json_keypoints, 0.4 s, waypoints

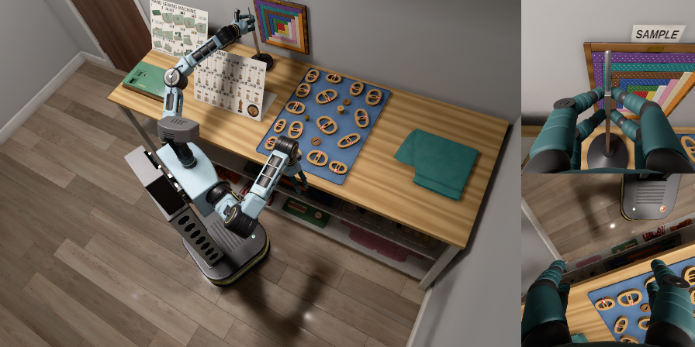R 337 -338 186, -1 0 -100, 0 100 0, 112, tips 19 -66 131, 19 66 131, -19 66 131, -19 -66 131. L 730 433 300, 88 36 -32, 38 -93 0, 1, tips 18 8 130, 19 -9 131, -19 -9 130, -19 8 130. Base. Camera -53 -988 1504, 20 49 -85, 78 -60 -16
{"right": {"points": [337.6, -337.6, 306.4, 336.8, -403.7, 186.6, 336.7, -272.0, 186.3], "thumb": [18.6, -65.8, 131.2], "index": [18.6, 65.7, 131.2], "middle": [-18.6, 65.7, 131.2], "ring": [-18.6, -65.7, 131.2]}, "left": {"points": [624.2, 389.9, 338.4, 733.4, 423.0, 299.7, 725.7, 442.1, 299.7], "thumb": [18.2, 8.1, 130.2], "index": [18.6, -8.8, 130.7], "middle": [-18.6, -8.7, 130.3], "ring": [-18.6, 8.3, 130.1]}, "base": [0.0, 0.0, 0.000]}

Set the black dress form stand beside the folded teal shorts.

{"right": {"points": [332.9, -340.6, 306.8, 332.5, -406.4, 186.7, 332.4, -274.7, 186.8]}, "left": {"points": [604.6, 381.6, 416.0, 714.6, 414.1, 379.2, 707.2, 432.7, 379.1], "thumb": [18.6, -23.6, 108.0], "index": [18.6, 34.9, 91.6], "middle": [-18.6, 33.8, 92.8], "ring": [-18.6, -33.3, 93.1]}, "base": [-0.1, 0.0, 0.000]}
